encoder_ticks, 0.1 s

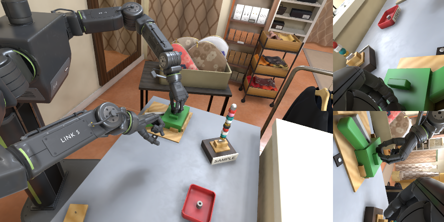R joints 102 81 -115 136 36 -33 7, 478 -232 119, 64 -18 -75, 42 90 14, 13, tips 12 21 105, 13 58 106, 6 36 62, -8 34 55, -18 33 50. L joints 99 23 -114 87 104 -34 -6, 554 -8 57, -1 2 -100, -44 90 2, 17, tips 13 -24 104, 20 -54 105, 5 -52 105, -8 -33 49, -18 -33 44. Torso joints 657. Base. Camera 439 -676 585, 9 77 -63, 100 -6 8
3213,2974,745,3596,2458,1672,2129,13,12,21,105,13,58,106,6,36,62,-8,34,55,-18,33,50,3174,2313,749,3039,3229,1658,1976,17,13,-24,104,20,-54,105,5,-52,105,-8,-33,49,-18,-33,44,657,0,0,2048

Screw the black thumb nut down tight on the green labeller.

3212,2974,745,3596,2457,1673,2130,13,12,21,105,12,58,106,6,36,62,-8,34,55,-18,33,50,3051,2277,925,2852,3431,1403,1410,2,14,-42,99,18,-43,102,5,-45,102,-9,-34,48,-18,-34,44,657,0,0,2048
